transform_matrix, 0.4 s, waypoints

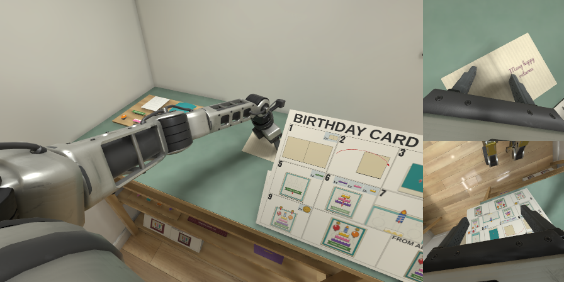R 301 -161 1205, 0 0 -100, 0 100 0, 110. L 669 93 866, 40 -32 -86, -63 -78 0, 70. Base. Head 30 42. Camera 111 42 1326, 64 37 -67, 50 -86 0
right matrix: -1.000 0.000 0.001 0.301 0.000 1.000 0.001 -0.161 -0.001 0.001 -1.000 1.205; gripper: 0.110
left matrix: 0.668 -0.630 0.396 0.669 -0.541 -0.776 -0.323 0.093 0.511 0.001 -0.859 0.866; gripper: 0.070
base: 0.000 0.000 0.000
head: 0.527 0.735

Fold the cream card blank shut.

right matrix: -1.000 0.000 0.000 0.302 0.000 1.000 0.000 -0.160 0.000 0.000 -1.000 1.205
left matrix: 0.719 -0.588 0.371 0.653 -0.520 -0.809 -0.273 0.161 0.461 0.003 -0.887 0.860
